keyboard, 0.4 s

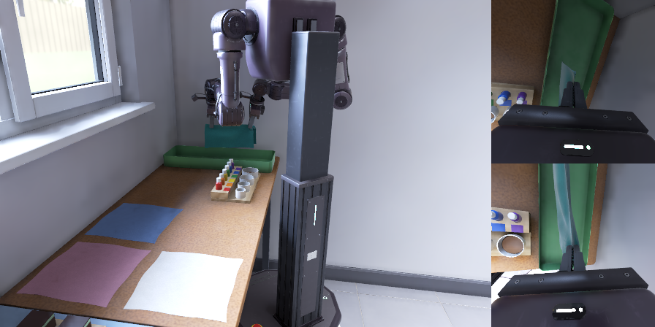R 25 383 1692, -21 92 33, 0 -34 94, 2. L -164 383 1692, -10 94 33, 0 -33 94, 2. Base. Camera 606, 0 33 95, 100 -1 0

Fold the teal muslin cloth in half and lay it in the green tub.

R> w1 L> w1 B 33 -28 -6.8
